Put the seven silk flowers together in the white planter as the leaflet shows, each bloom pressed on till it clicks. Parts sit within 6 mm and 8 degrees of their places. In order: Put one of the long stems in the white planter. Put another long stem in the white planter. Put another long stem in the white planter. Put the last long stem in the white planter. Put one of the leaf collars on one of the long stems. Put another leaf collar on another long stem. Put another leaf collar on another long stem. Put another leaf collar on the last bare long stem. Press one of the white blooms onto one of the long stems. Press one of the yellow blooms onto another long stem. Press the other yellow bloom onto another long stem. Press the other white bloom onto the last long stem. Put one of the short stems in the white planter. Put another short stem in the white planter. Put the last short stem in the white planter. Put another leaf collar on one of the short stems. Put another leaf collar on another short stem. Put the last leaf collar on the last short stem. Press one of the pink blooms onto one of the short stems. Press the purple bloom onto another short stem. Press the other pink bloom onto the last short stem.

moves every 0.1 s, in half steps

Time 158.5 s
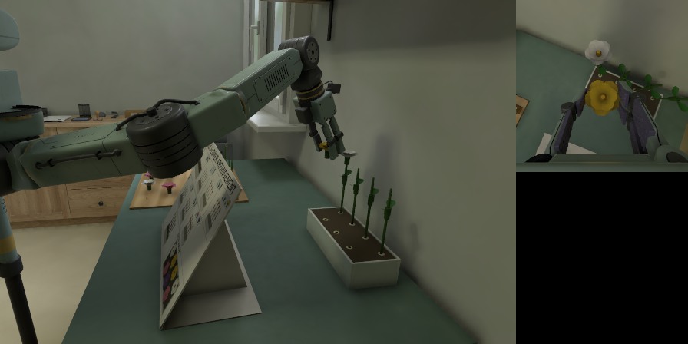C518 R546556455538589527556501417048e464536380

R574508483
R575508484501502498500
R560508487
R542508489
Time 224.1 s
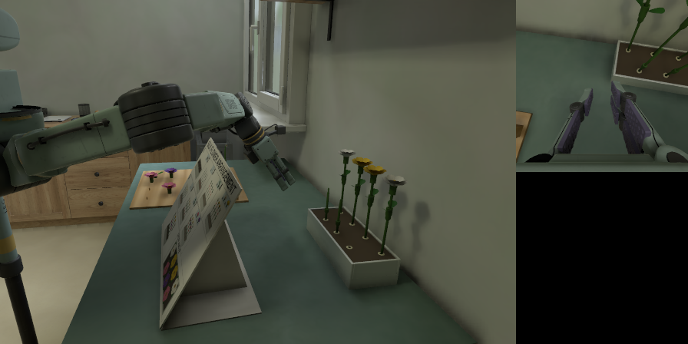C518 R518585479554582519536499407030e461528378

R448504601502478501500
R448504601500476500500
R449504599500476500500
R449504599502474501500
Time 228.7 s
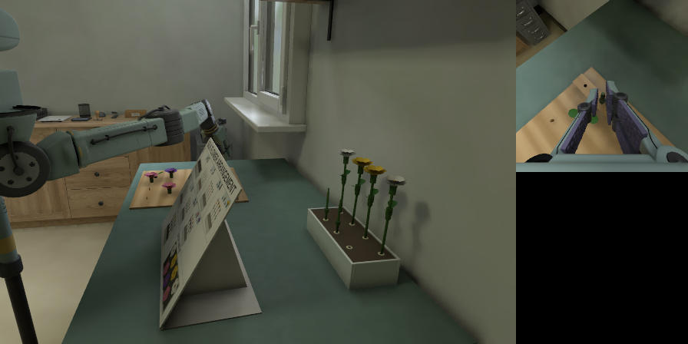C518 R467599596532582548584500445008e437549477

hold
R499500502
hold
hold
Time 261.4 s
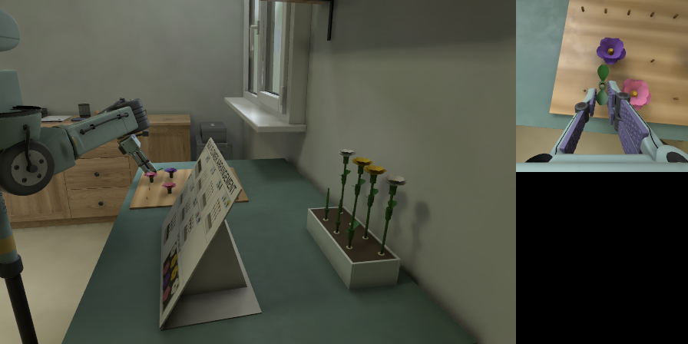C518 R390611577548587514528500404018e408545492

R515452493
R531456485
R555462475500498500500
R576470465500496500500
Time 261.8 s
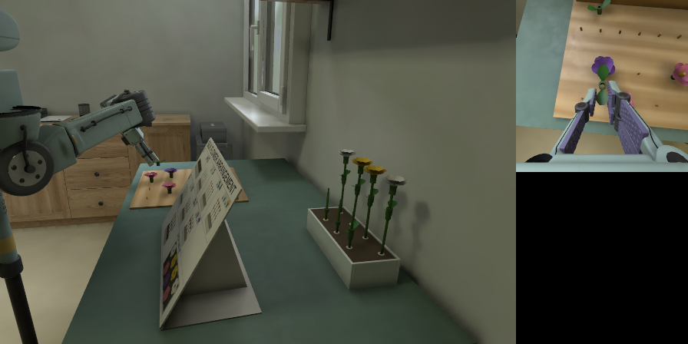C518 R397600574548587515529500404018e415538488

R588472459500496500500
R594470456498494499500
R595470457497492501500
R594470456499490502500
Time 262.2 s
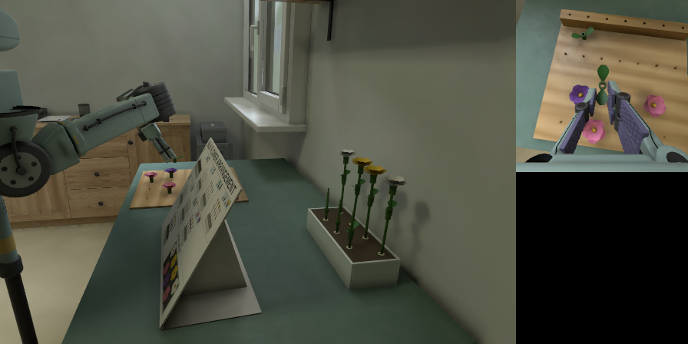C518 R417593565547587517534500406018e433532476

R594470454500488500500
R594470456498488499500
R593470458498488499500
R595470457500486500500
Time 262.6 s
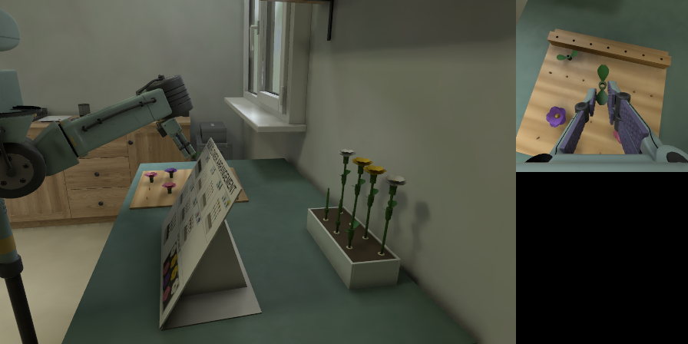C518 R438587556545587521543500410018e447527460

R594470456500486500500
R596470455498486499500
R594470456498484499500
R596470455500482500500
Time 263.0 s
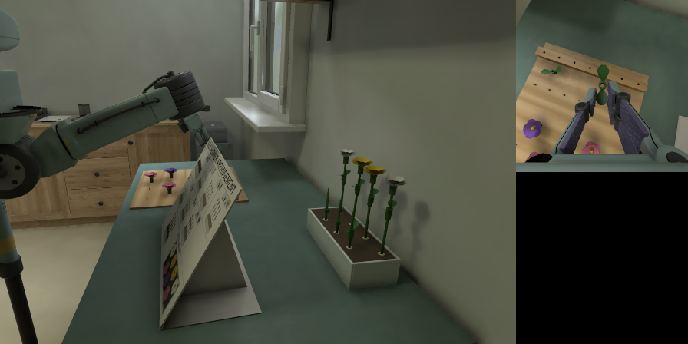C518 R458580547543587526553500415018e456525444

R596470455500482500500
R592472456500484500500
R581474462500486500500
R569478467500488500500
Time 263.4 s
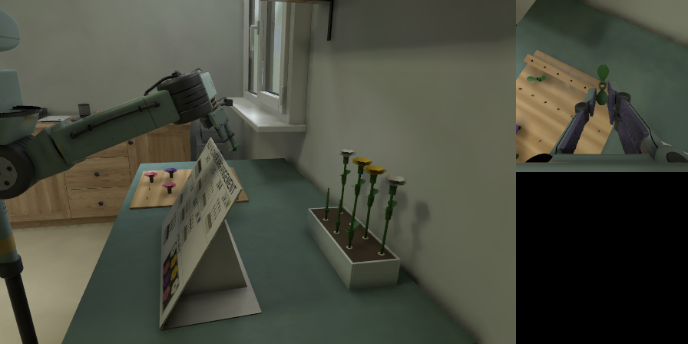C518 R476574538539587531562500421018e462525428

R553488457500488500500
R543496443500488500500
R541500425500488500500
R548502411500486500500
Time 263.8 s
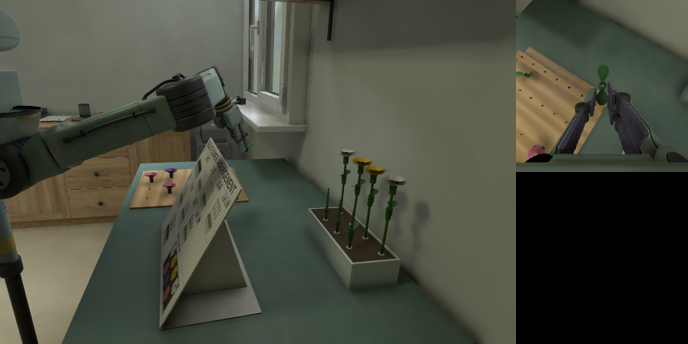C518 R488572525536587535570500429018e465526414

R551500408500484500500
R552502406500486500500
R549500407500486500500
R550500405499486502500
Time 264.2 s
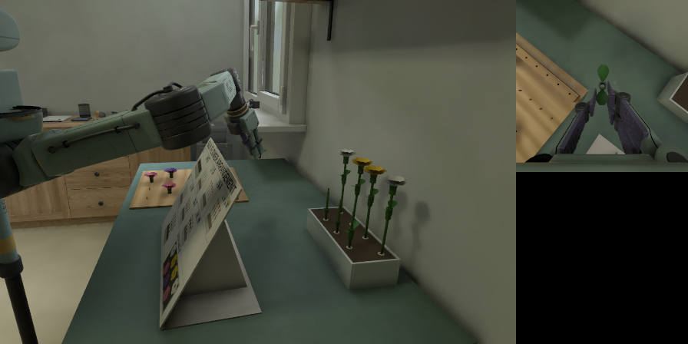C518 R498572508532586539577500436018e466530392

R552502406499488502500
R551502408500490500500
R552500404498492499500
R553500402498492499500
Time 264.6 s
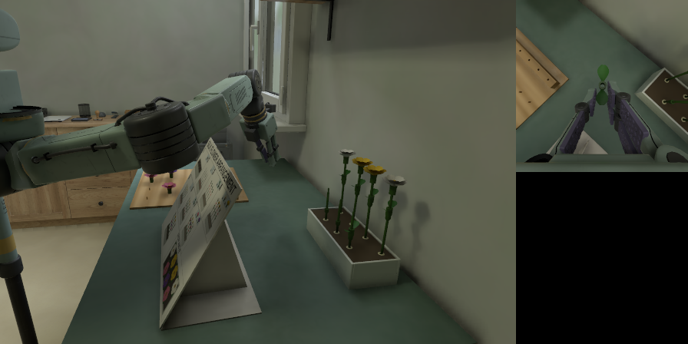C518 R511572485528586541582500443018e462535376

R552502404500494500500
R552502404500496500500
R551500403
R548500404
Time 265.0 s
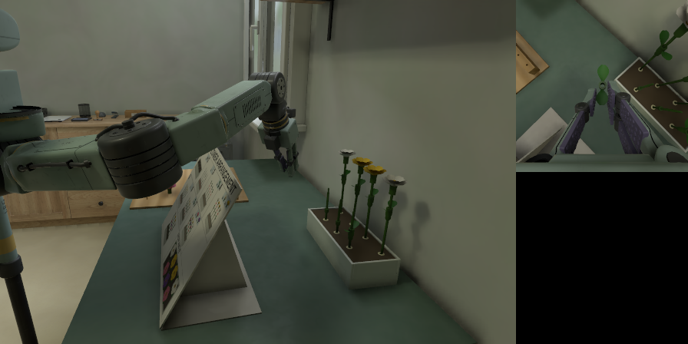C518 R521572466527586543584500446018e458540364

R540500416
R534500427
R522500448
R512502466
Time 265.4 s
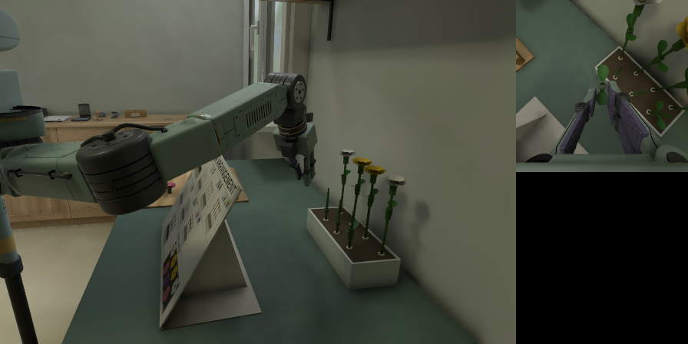C518 R530572448527586543584500446018e454542357

R505500485
R502500494
hold
hold
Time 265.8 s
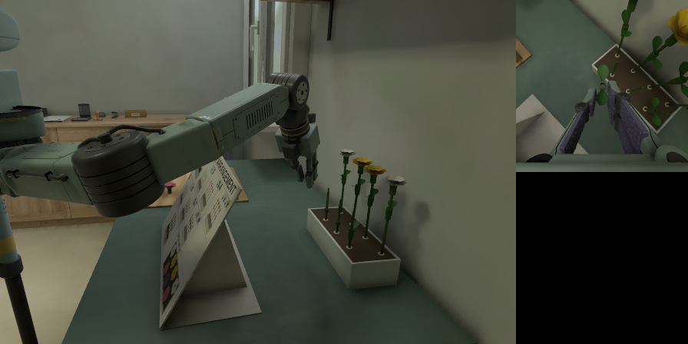C518 R531572446527586542584500446018e454542356

Re498490499
R500500500499498502500e492464499
R500500500e487442502
R500498500500500500500e482434502
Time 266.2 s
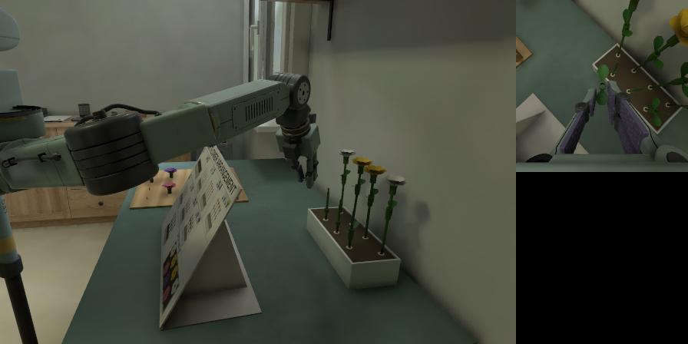C518 R531572446526587542585500447018e452535356

Re482436504
Re480436508
Re483440513
Re488460511
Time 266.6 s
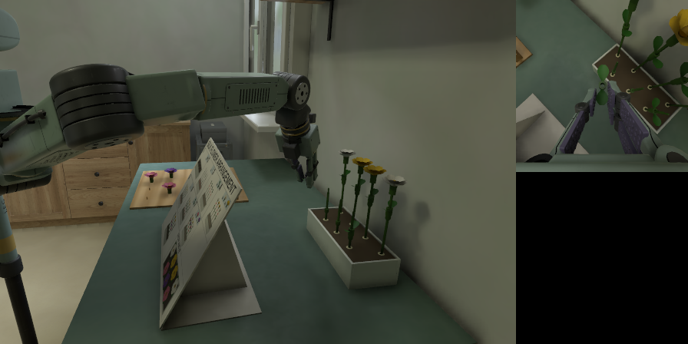C518 R531572446526587542585500447018e448522358

hold
R501500498
hold
hold
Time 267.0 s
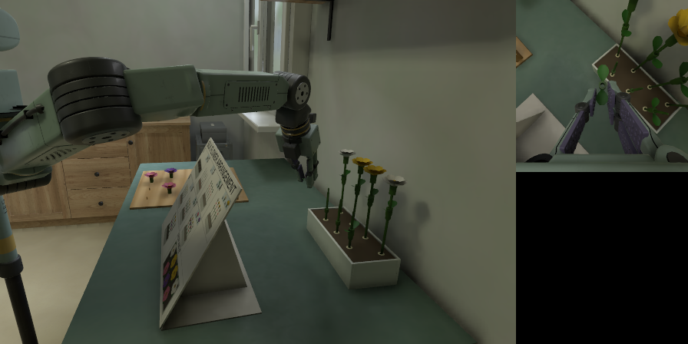C518 R531572446526587542585500447018e448520359

R510502495
R521502488e511522500
R536504476e519538500
R550506466e521538505
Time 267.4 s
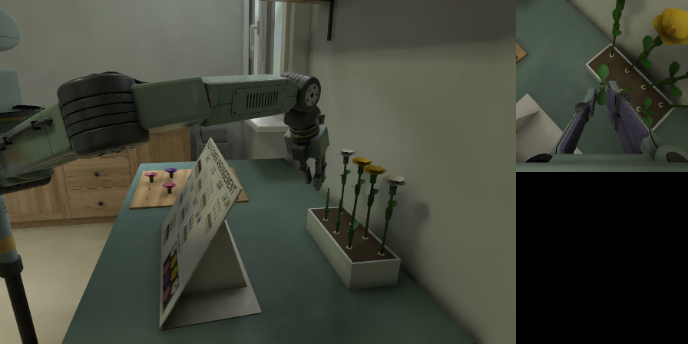C518 R537573442526587542585500447018e450524359

R560508462
R560508462
R546510471
R528512480
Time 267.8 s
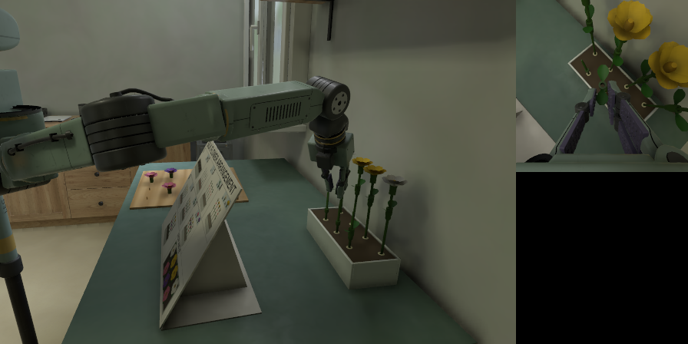C518 R548575435526587543585501447018e455530362

R513512492
R506514496
R502516501
R500518500
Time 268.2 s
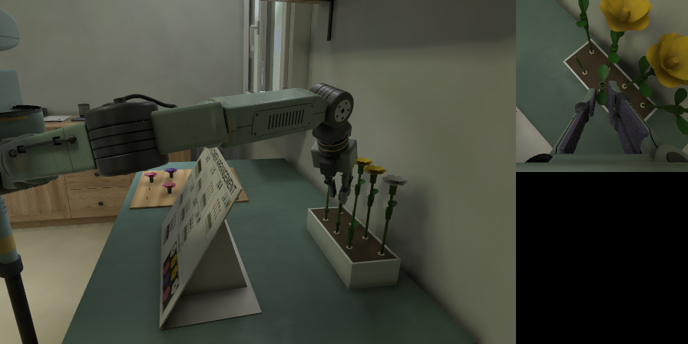C518 R549578435526587542585500447018e455532362

R499520502
R497524501
R499532504
R499536504
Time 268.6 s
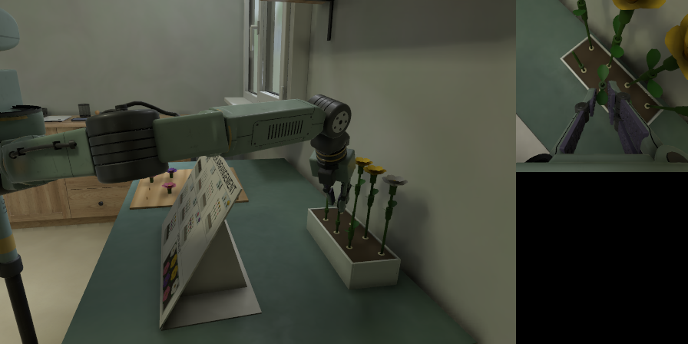C518 R549584435526587542585500447018e456534362

R499538504
R499536502
R500530500
R500524500
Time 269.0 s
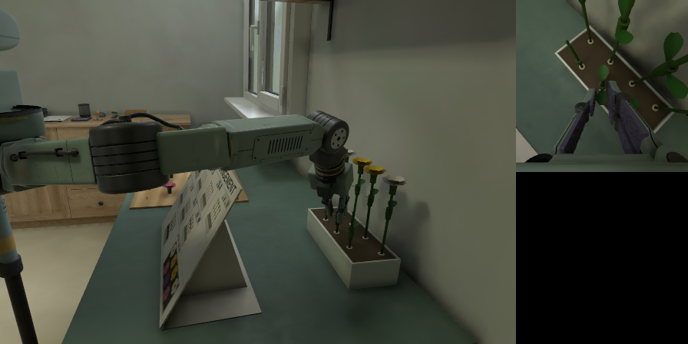C518 R549591436526587542585500447018e456538361

hold
R498504499
hold
R500500500
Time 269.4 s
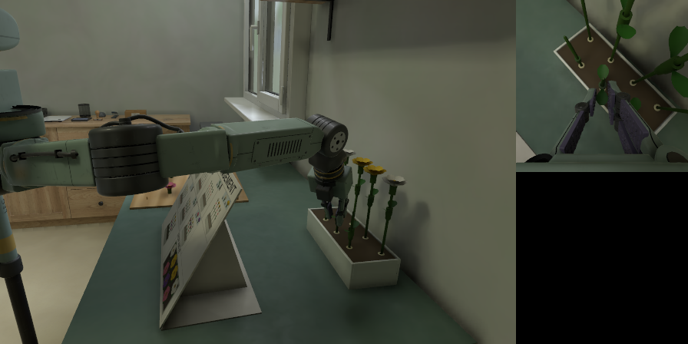C518 R548592435526587542585500447018e456539361

R500500500500500500513
hold
hold
hold
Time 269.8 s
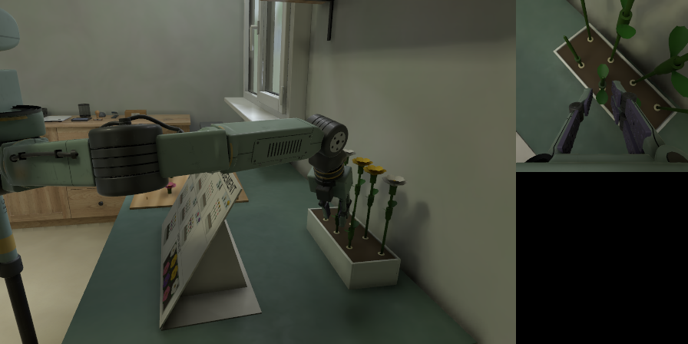C518 R548593435526587542585500447031e456539361

R500498500
R498492495
R491482489
R488472481
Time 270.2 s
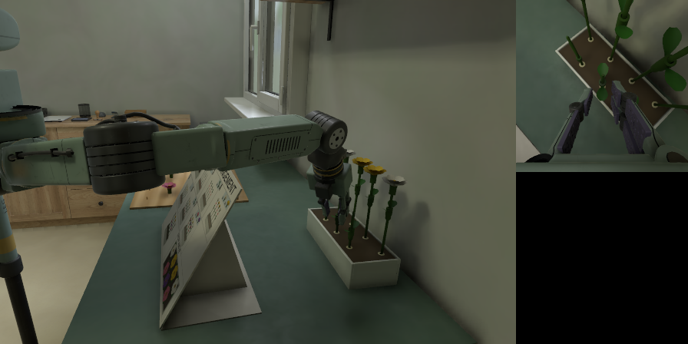C518 R547590434526587542585500447031e455538359

R484464478500502500500
R481458489500510500500
R474456508500518500500
R465460534500526500500
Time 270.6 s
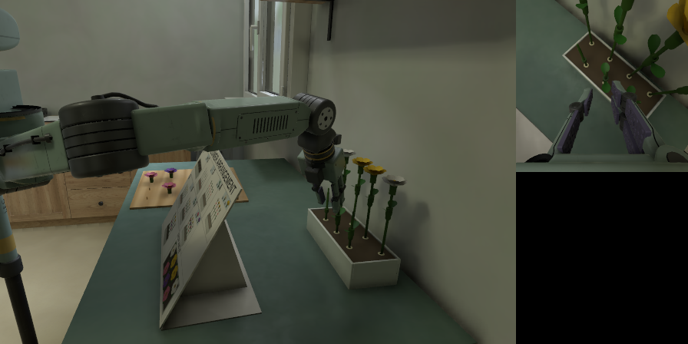C518 R543582432530587540581500441031e451531356

R457470557499530502500e486450510
R449484573499532502500e499470516
R446494583500534500500e511496518
R443500586500536500500e523512525
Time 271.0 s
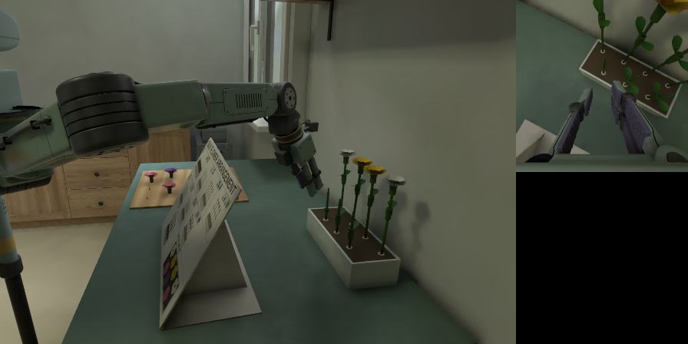C518 R532578447538587532564500423031e450524359

R442500588500538500500e529510538
R443500586500538500500e534508550
R440500587500538500500e538512562
R443500584500536500500e538508573
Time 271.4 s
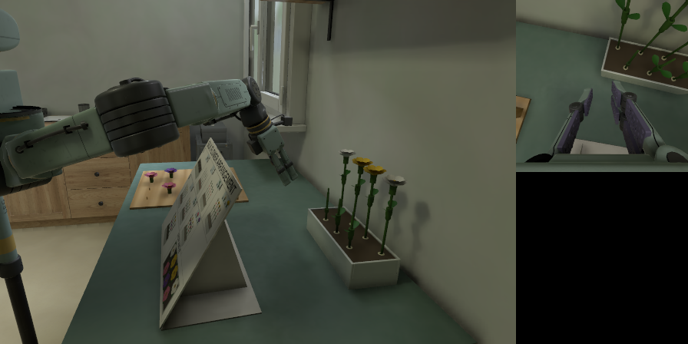C518 R518578468546587518537500407031e457526369

R443500584500536500500e532490585
R441502585500538500500e532494596
R441504585500538500500e532508604
R441510585502536501500e523506610
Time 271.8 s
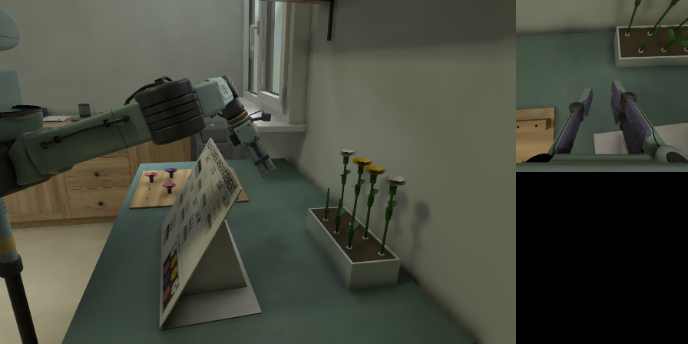C518 R505578486550587505511500401031e464526390

R441516585500536500500
R441518583500536500500
R441522583500538500500
R443528580500538500500
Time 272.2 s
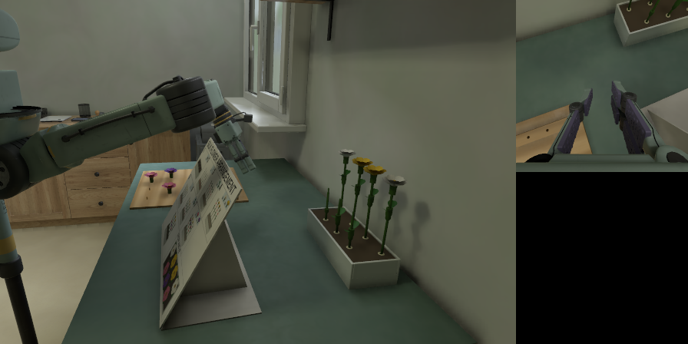C518 R492583504549587491483500402031e465526415

R443532580500536500500e482510619
R445534580500536500500e475514616
R445534578500534500500
R443538578500534500500
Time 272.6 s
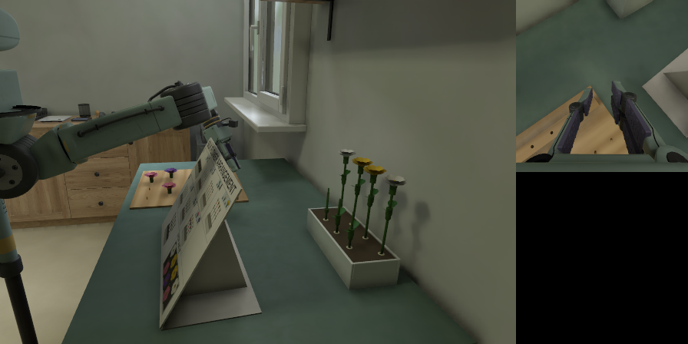C518 R479590521544587478456499410031e460530441

R443538578500536500500
R445536578501536498500e437522607
R445534578503534499500e430524605
R450530571503530499500e430534592
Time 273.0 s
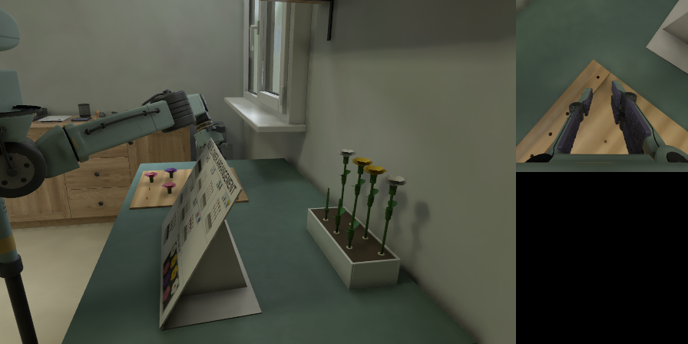C518 R469597536538587468436499423031e446537465

R458528560500526500500
R470520543500518500500
R483512526503510499500
R492504512503504499500
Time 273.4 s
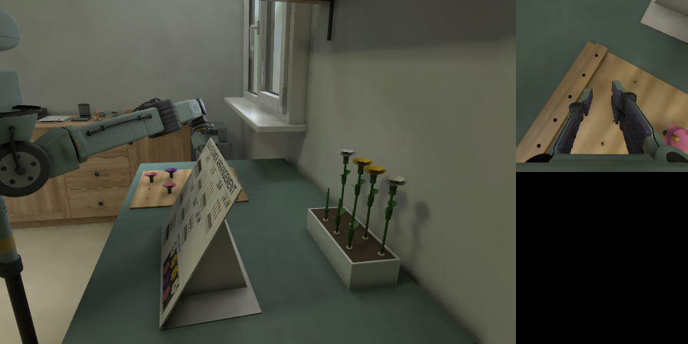C518 R461602546533587462425499434031e434544478

hold
hold
R503500499
hold
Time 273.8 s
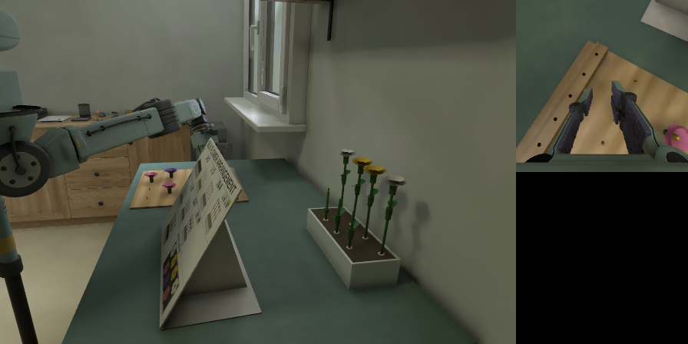C518 R461602546533587463425500434031e433544479

hold
B500502500
B500506500
B500512500
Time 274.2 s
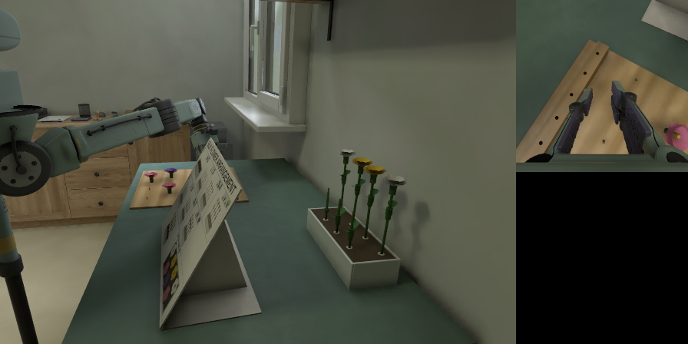C518 R461602547533587463425500434031e433544480

R499502502 B500519500
B500525500
B500530500
B500533500
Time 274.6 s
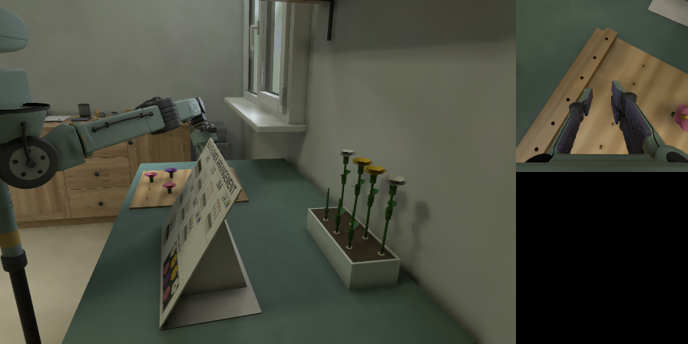C518 R459602557533587463425500434031e431544490

B499536500
B499539500
B500541500
B500542500
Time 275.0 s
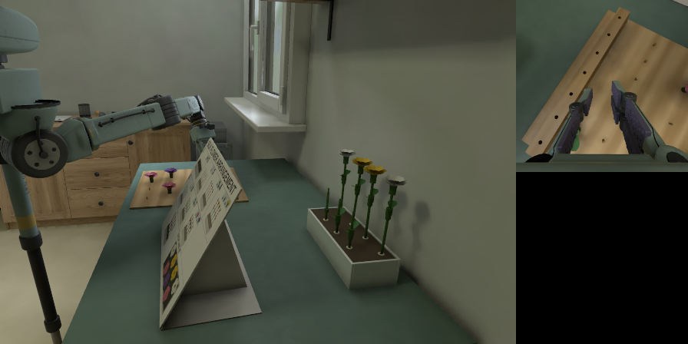C518 R455602575533587463425500434031e428544506

B500539500
B500538500
B500535500
B499532500
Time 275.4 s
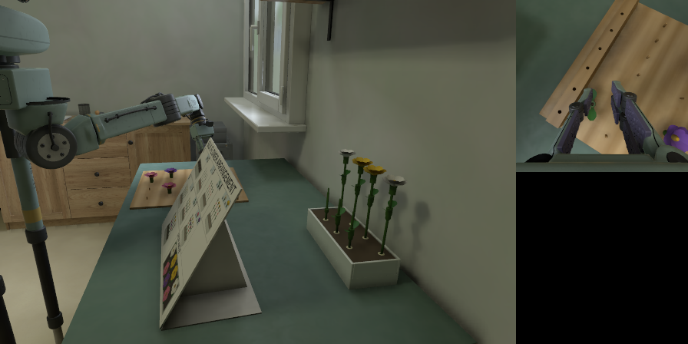C518 R452602591533587463425500434031e424544522

B499527500
B500521500
B500516500
B500509500
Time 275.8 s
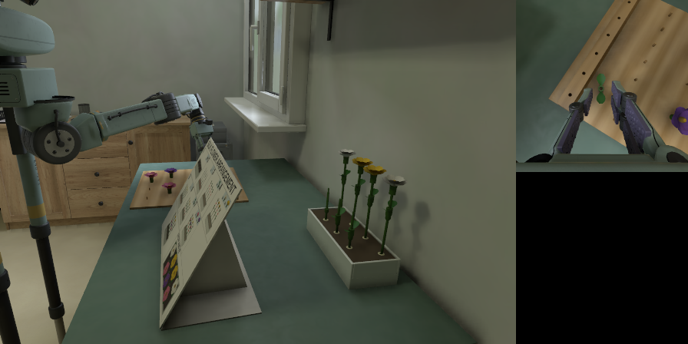C518 R450602600533587462425500434031e422544532

hold
hold
hold
hold
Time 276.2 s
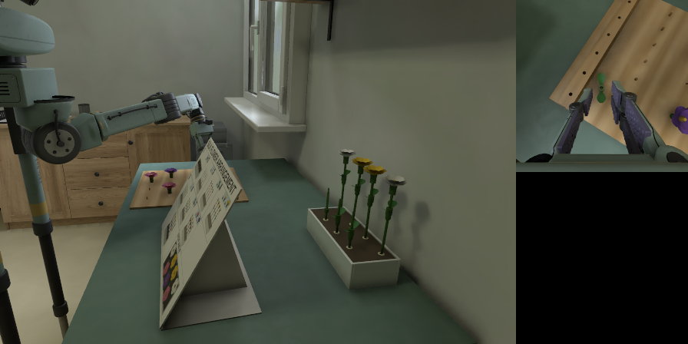C518 R450602599533587463425500434031e422544532

hold
hold
R502510501
R503520499
